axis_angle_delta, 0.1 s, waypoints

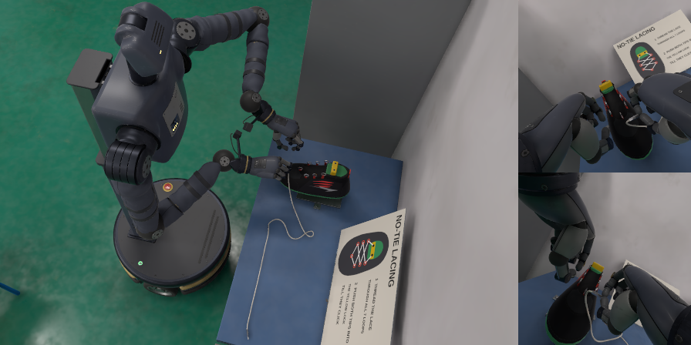R 472 35 137, 65 19 -74, 75 0 66, 0, tips 18 38 106, 19 52 108, 7 45 64, -10 42 57, -21 41 52. L 471 109 152, 32 -25 -91, -94 3 -34, 4, tips 17 -33 106, 18 -60 107, 7 -44 74, -10 -40 66, -22 -39 60. Base. Camera 519 -817 1637, -8 48 -87, 97 23 4

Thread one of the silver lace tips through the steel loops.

right position: 0.0 -0.1 0.0; gripper: 0.0; thumb: 0.1 0.4 -0.2; index: 0.1 -0.4 -0.3; middle: 0.0 -0.1 0.0; ring: -0.1 0.0 -0.1; little: 0.0 0.0 0.0
left position: 0.0 -0.2 0.0; rotation: 0.16 -0.09 -0.98 0.3; gripper: 0.4; thumb: 0.0 0.0 -0.1; index: 0.0 0.0 0.0; middle: 0.0 0.0 0.0; ring: 0.0 0.0 0.0; little: 0.0 0.0 0.0
base: 0.0 0.0 0.1
